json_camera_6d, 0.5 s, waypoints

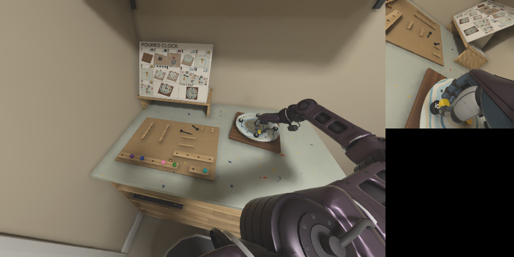R 329 9 630, -6 69 73, -74 -52 43, 10, tips 13 28 105, 21 50 106, 6 50 105, -8 36 47, -18 35 43. Base. Head -34 44. Camera 530, 0 -72 -69
{"arm": {"position": [0.329, 0.009, 0.630], "rotation": [-0.668, 0.513, -0.538, -0.742, -0.516, 0.429], "gripper": 0.010, "thumb": [0.013, 0.028, 0.105], "index": [0.021, 0.050, 0.106], "middle": [0.006, 0.050, 0.105], "ring": [-0.008, 0.036, 0.047], "little": [-0.018, 0.035, 0.043]}, "base": [0.000, 0.000, 0.000], "head": [-0.591, 0.760]}

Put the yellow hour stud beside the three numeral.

{"arm": {"position": [0.415, 0.011, 0.650], "rotation": [-0.668, 0.511, -0.541, -0.742, -0.509, 0.436], "gripper": 0.000, "thumb": [0.016, 0.047, 0.098], "index": [0.019, 0.041, 0.103], "middle": [0.004, 0.039, 0.100], "ring": [-0.008, 0.036, 0.047], "little": [-0.018, 0.035, 0.043]}, "base": [0.000, 0.000, 0.000], "head": [-0.591, 0.760]}
